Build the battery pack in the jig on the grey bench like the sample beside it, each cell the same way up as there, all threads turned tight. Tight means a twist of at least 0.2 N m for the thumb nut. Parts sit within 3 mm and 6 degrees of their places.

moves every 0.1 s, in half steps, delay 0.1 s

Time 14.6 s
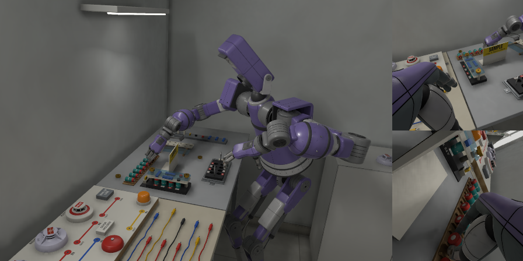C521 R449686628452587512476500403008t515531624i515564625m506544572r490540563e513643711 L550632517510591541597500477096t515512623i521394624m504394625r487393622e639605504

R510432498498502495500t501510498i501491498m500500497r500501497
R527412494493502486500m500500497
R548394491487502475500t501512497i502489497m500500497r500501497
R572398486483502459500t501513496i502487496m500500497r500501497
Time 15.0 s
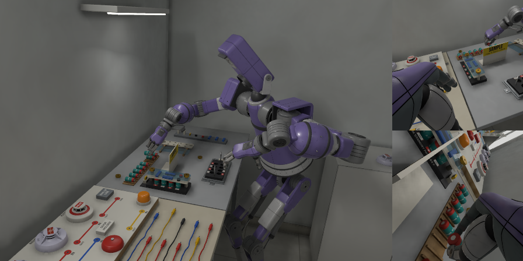C521 R451672628456589510475498403008t515531624i515564626m506544568r490541560e510637713 L550632517510591541597500477096t515512623i521394624m504394625r487393622e639605504

R589412483477502448500t501515496i502485495m500500497
R603428481474502442500i502484495r500501498
R610448479471500439500t501517495i503483494m500501499
R615466479468498435500t501518494i503482494m500501499
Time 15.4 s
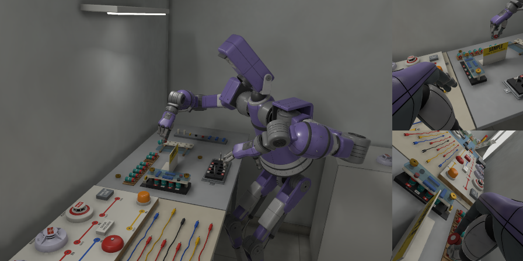C521 R471654624488599496472493404007t515531624i515563625m506544565r490543557e509629715 L550632517510591541597500477096t515512623i521394624m504394625r487393622e639605504

R619480479467498432500t501519493i503481493
R624498477465496432500t502520493i503480493e541478536
R623514476466496434500e545500531
R618534476467494437500e548548515
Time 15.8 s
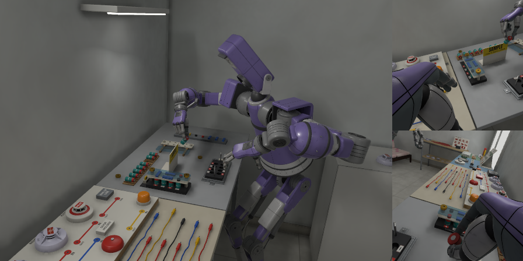C521 R498649619534590474469485406007t515532624i515563625m506545564r490543557e516624722 L550632517510591541597500477096t515512623i521394624m504394625r487393622e639605504

R613554478466494439500e562590504
R595576484470494449500
R578592487479494460500t502517494i503483494m500500499r500500499
R551588490487496475500t502519493i503481493
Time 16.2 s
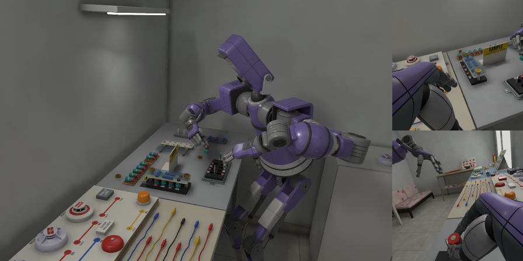C521 R522658615569560459465478409007t515532624i515563625m506545564r490543557e528639723 L550632517510591541597500477096t515512623i521394624m504394625r487393622e639605504

R522570495494498489500t502520493i503480493
R507550499
R502530501
R499514502t502517494i503483494
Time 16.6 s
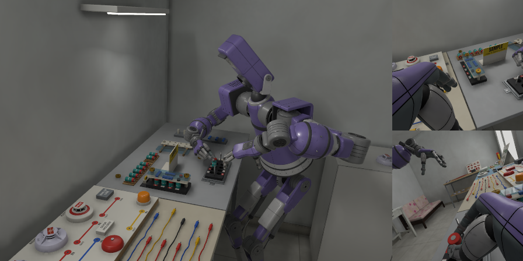C521 R529673613576548457464476410007t515532624i515563625m506545563r490543556e537652719 L550632517510591541597500477096t515512623i521394624m504394625r487393622e639605504

Rt501511497i502488497
Rt501509498i501490498
hold
hold
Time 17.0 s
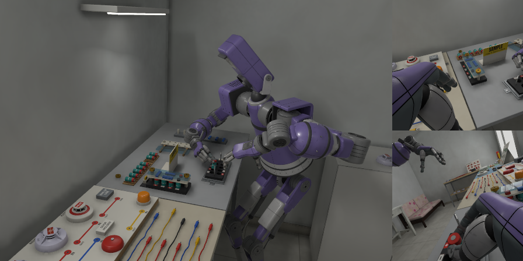C521 R529675613576548457464476410008t515531624i515564626m506545563r490543556e538653719 L550632517510591541597500477096t515512623i521394624m504394625r487393622e639605504

R503502499501500507500
R503502499501502512500
R502504501
R502504501501500503500
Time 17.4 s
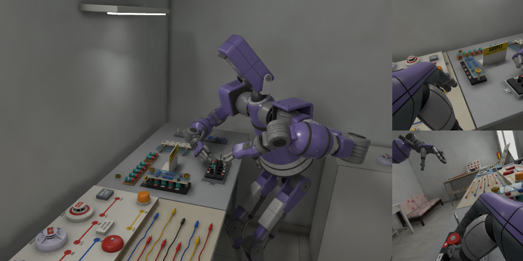C521 R529676613574552457464475410008t515531624i515563626m506545563r490543556e538652720 L550632517510591541597500477096t515512623i521394624m504394625r487393622e639605504

R500506500
R499506502
R501504503
R501504503
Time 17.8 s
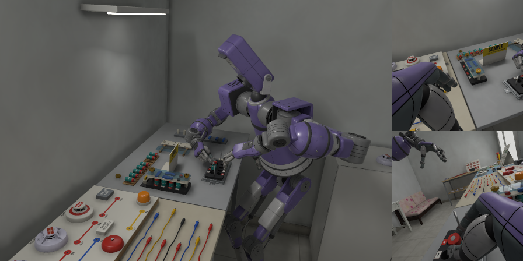C521 R530677613573553457465475410008t515531624i515563626m506545563r490543556e538652720 L550632517510591541597500477096t515512623i521394624m504394625r487393622e639605504

R500504500503500499500
R500504500505500498500
R497502497513500495500
R497502492521500492500
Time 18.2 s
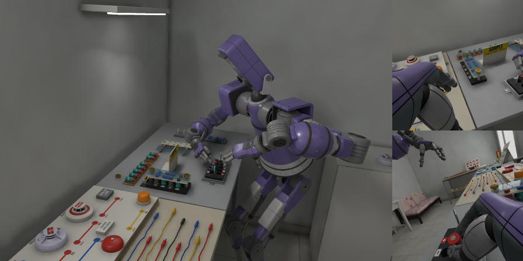C521 R530678614573553458465477409008t515531624i515564626m506545563r490543556e538652720 L550632517510591541597500477096t515512623i521394624m504394625r487393622e639605504

R496504489524500491500
R496506489521500492500
R496508494516500494500
R497508497511502496500
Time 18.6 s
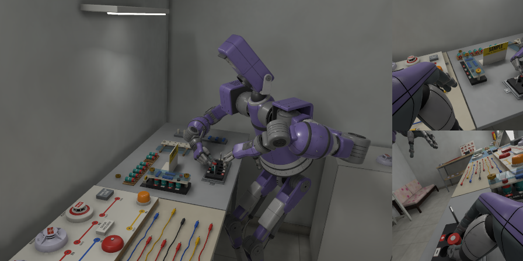C521 R529679612577555466464494407008t515531624i515564626m506545563r490543556e531650718 L550632517510591541597500477096t515512623i521394624m504394625r487393622e639605504

R499508497505502498500
R501506498503500499500
R500504500
Rt502511497i502489496
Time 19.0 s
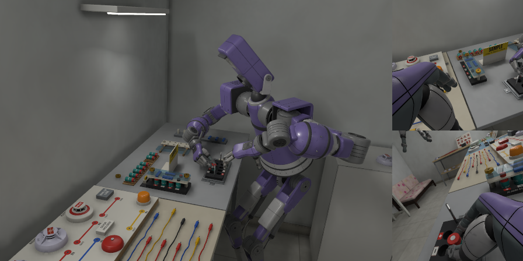C521 R529680611578555469463499407008t515531624i515563626m506545563r490543556e529650717 L550632517510591541597500477096t515512623i521394624m504394625r487393622e639605504

Rt501513496i502487496
Rt501515495i502485495
R500502500t501512497i502488497
Rt500504499i501496499
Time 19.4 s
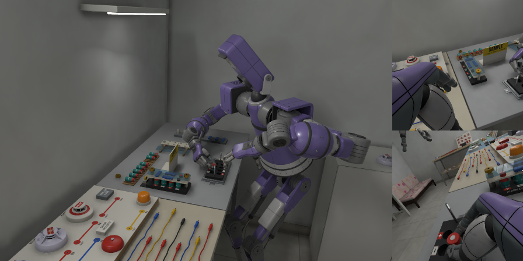C521 R529680611578555469463499407008t516531624i515563626m506545563r490543556e529650717 L550632517510591541597500477096t515512623i521394624m504394625r487393622e639605504

Rt500499500i500501500
Rt500498500i500501500
Rt500498500i500502500
Rt500498500i500502500
Rt500496500i500504500
Rt500497500m500499502r500499502
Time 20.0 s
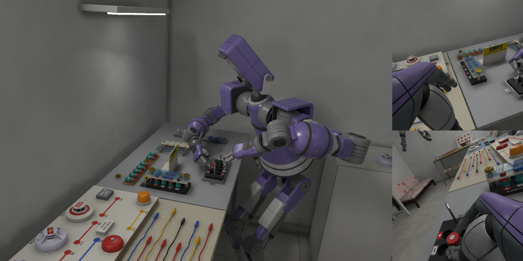C521 R529681611578555469463499407012t516528625i516566626m506545563r490543556e529650717 L550632517510591541597500477096t515512623i521394624m504394625r487393622e639605504

Ri500501500m500499506r500499505
Rt499500500r500499505
R500498500m500500506r500499505
R500490500m500501504r500499505
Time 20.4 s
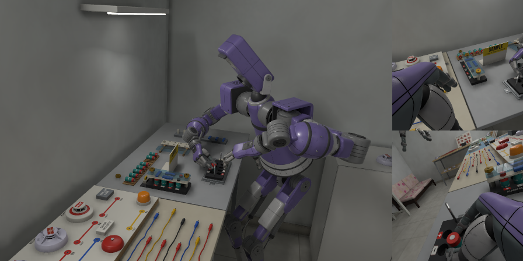C521 R529681611578555469463499407015t516526625i515568626m506544567r490542560e529650717 L550632517510591541597500477096t515512623i521394624m504394625r487393622e639605504

R500480500m500501503r500499505
R500476500m500500502
R497474501m500500502
R489460500501500503500
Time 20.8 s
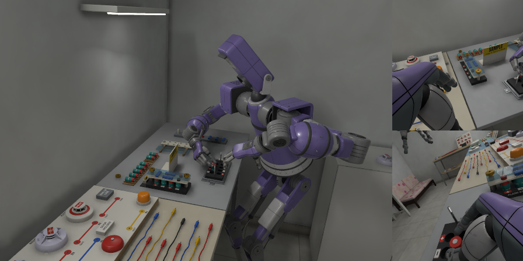C521 R529677611578555469463499407015t515526625i515568626m506544571r490541565e528649718 L550632517510591541597500477096t515512623i521394624m504394625r487393622e639605504

R475444502502498505500m500500502
R446432504505498509500
R413428507507496514500
R392438511507494519500
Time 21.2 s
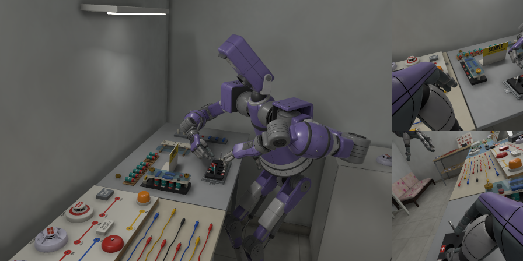C521 R523666612576559471464500407015t515526625i515568626m507544574r490541566e523644718 L550632517510591541597500477096t515512623i521394624m504394625r487393622e639605504

R383450511506494520500
R379462511507494523500
R372472512509494524500
R374484511509494524500
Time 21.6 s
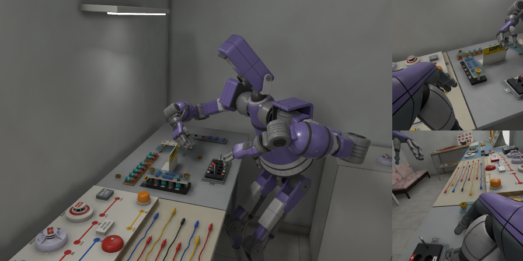C521 R498656614567571477468499405015t515526625i516568626m507544574r490541566e510642709 L550632517510591541597500477096t515512623i521394624m504394625r487393622e639605504

R372492512508494526500
R374504511506494525500
R374514511506494525500
R379532511508494526500
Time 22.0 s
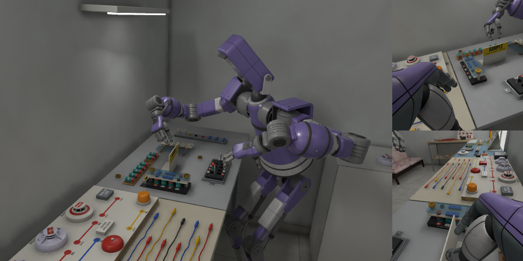C521 R470654617554582484473500404015t515526625i516568626m507544574r490541566e499640696 L550632517510591541597500477096t515512623i521394624m504394625r487393622e639605504

R385548512509496524500
R401568510506496520500
R419586510505496518500
R452584505503498512500
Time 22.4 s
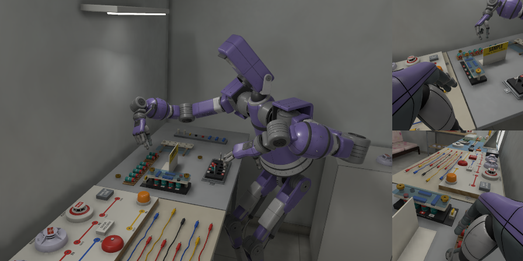C521 R445663619542590490477500403015t515526625i516568626m507544574r490541566e491637683 L550632517510591541597500477096t515512623i521394624m504394625r487393622e639605504

R477574503
R493552501
R497532501
R500514500501500503500
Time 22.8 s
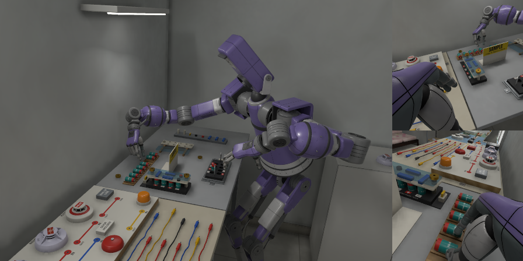C521 R439678620537592492478500403015t515526625i516568626m507544574r490541566e490640677 L550632517510591541597500477096t515512623i521394624m504394625r487393622e639605504

hold
hold
hold
R501504498
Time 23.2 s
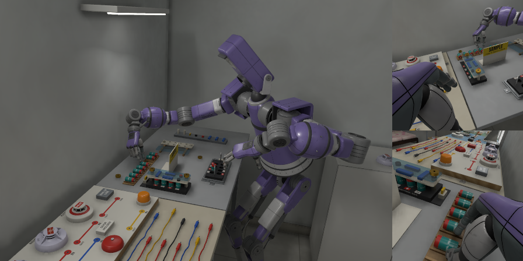C521 R439680620536593492478500403015t515526625i516568626m507544574r490541566e491640677 L550632517510591541597500477096t515512623i521394624m504394625r487393622e639605504

R502508496
R502514496
R501520498
R500524500
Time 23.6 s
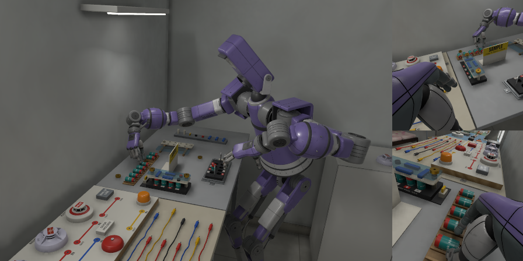C521 R439682620536593492478500403015t515526625i516568626m507544574r490541566e491641677 L550632517510591541597500477096t515512623i521394624m504394625r487393622e639605504

R500524500
R500520500
R499514502
R499508502
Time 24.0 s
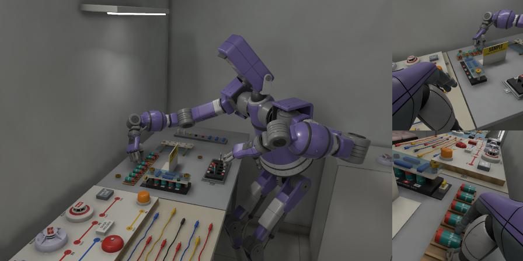C521 R439686620536593492478500403015t515526625i516568626m507544574r490541566e491643676 L550632517510591541597500477096t515512623i521394624m504394625r487393622e639605504

Re500496504
Ri499500499
R500502500i499500499
Rt500503500i499499500
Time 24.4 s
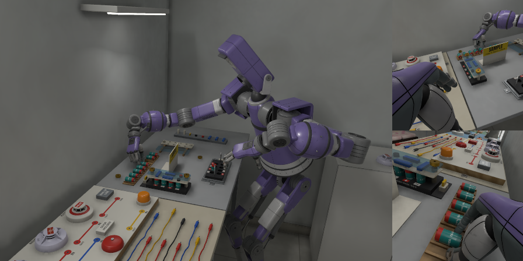C521 R439687620536593492478500403014t515527624i515567625m507544574r490541566e491642676 L550632517510591541597500477096t515512623i521394624m504394625r487393622e639605504

Rt500505500i500501500
Rt500505500
Rt500503499i500496499
R500500500t500506498i501492498m500499498r500500499
R500488500m500499497r500500497
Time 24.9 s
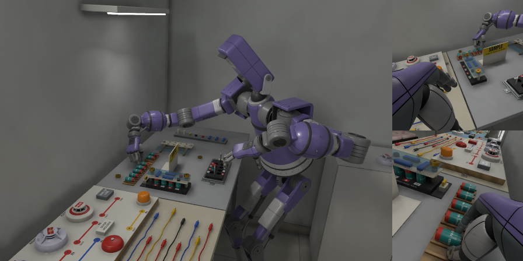C521 R439687620536593492478500403012t515529625i515568625m507544574r490541566e491642676 L550632517510591541597500477096t515512623i521394624m504394625r487393622e639605504

R500470500m500500497
R503446499501498503500t500506498i500494499m500500497r500500497
R508424497501496507500t501507498m500500497r500500497
R526398492503486519500t501508498i501493499m500500497
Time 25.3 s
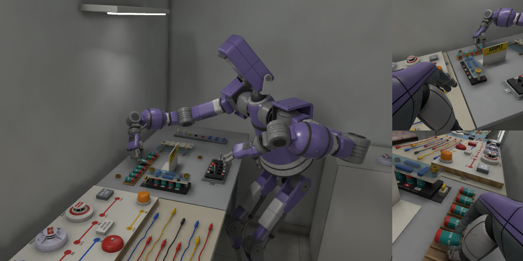C521 R439681620536593493478501402008t515531624i516564624m507544571r490541563e491641678 L550632517510591541597500477096t515512623i521394624m504394625r487393622e639605504

R547380488503474532500t502509498i502491498m500500497r500500497
R573390485504462546500t502511497i502489497m500500497r500501497e510474555
R591410482501452555500t502512497i502488497m500500497
R603434481495446559500t501513496i501487496r500501498
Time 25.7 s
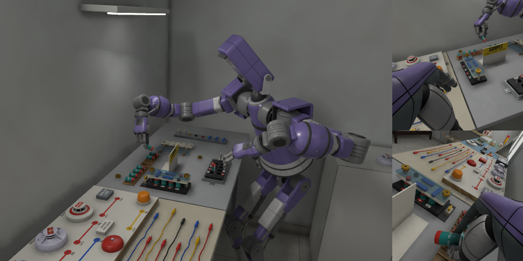C521 R447659618514599499495500400008t515531624i516564625m507544567r490541559e492636687 L550632517510591541597500477096t515512623i521394624m504394625r487393622e639605504

R607456482490444557500t501515496i501486496m500501498r500501499
R609474483482440554500t502516495i502485495
R613486483479436552500t502517495i503484495
R615498484475434546500t502518494i503482494r500500499
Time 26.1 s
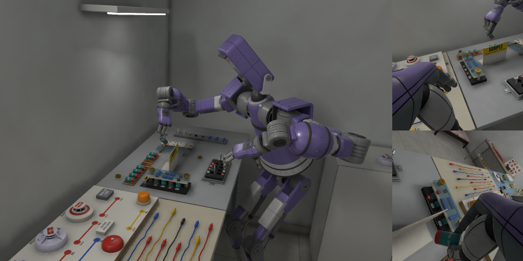C521 R468648614472596490535500406007t515532624i515564625m507544564r490542557e498635699 L550632517510591541597500477096t515512623i521394624m504394625r487393622e639605504

R615508484471434540500
R617520483466430531500
R617530483467428525500
R620544482468424518500
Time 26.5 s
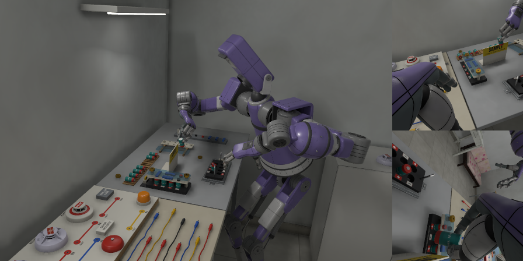C521 R492648610459579454574500433007t515532624i515563625m507545564r490542556e509637711 L550632517510591541597500477096t515512623i521394624m504394625r487393622e639605504

R619556479470426513500
R610570479477430507500t502519494m500500499r500501499
R596578482484440502500
R567580487491456500500
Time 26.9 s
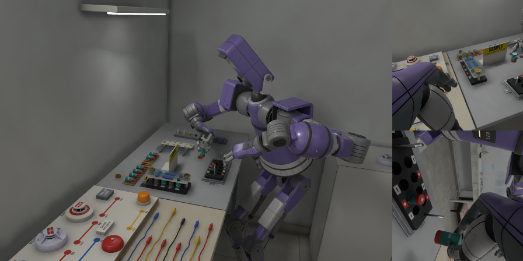C521 R518659605484562423598500480007t515532624i515563625m507545564r490543556e518648712 L550632517510591541597500477096t515512623i521394624m504394625r487393622e639605504

R536570494496476500500
R514550498500490500500
R504530500
R500514500t502515495i503484495
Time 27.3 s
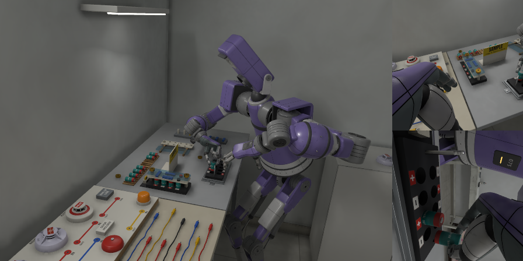C521 R529673602501558419600500502007t515532624i515564625m507545563r490543555e522656707 L550632517510591541597500477096t515512623i521394624m504394625r487393622e639605504

Rt501509497i501490497
Rt501507498i501492498
hold
hold
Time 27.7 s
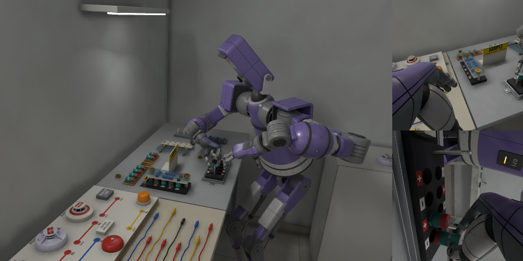C521 R529675602501559419600500502008t515531624i515564625m507545563r490543555e523657707 L550632517510591541597500477096t515512623i521394624m504394625r487393622e639605504

R498498499507500499500
R496496498514500498500
R497494497519500497500
R499494497518500499500
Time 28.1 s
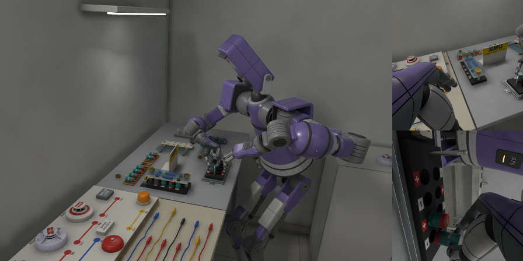C521 R528675602502563422600499502008t516531624i515564625m507545563r490543555e521657706 L550632517510591541597500477096t515512623i521394624m504394625r487393622e639605504

R499494497518502499500
R497496497516502498500
R499500497510500498500
R500506500
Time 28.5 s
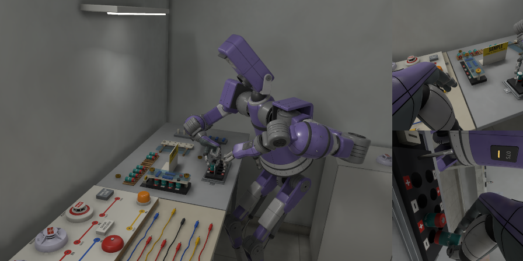C521 R528674602502572431600498501008t516531624i515564625m507545563r490543555e516657701 L550632517510591541597500477096t515512623i521394624m504394625r487393622e639605504

R500506500
R500506500
R500506500
R498506499
